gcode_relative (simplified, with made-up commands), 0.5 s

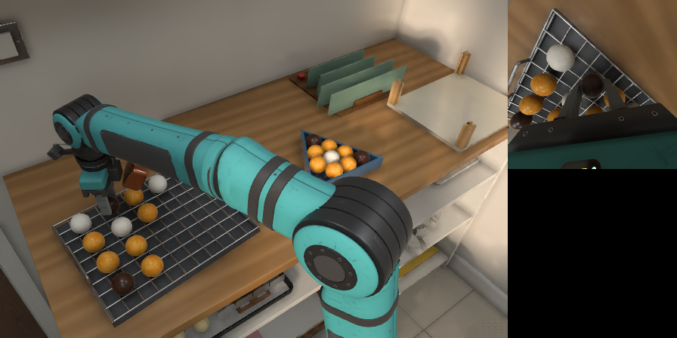R 688 273 61, 0 0 -100, 89 -46 0, 42. Camera -27 336 781, 62 -38 -69, -51 -86 2

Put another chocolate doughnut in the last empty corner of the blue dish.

G91 G1 X-31.9 Y-103.7 Z44.2 A0.2 B0.0 C11.6 S41.1
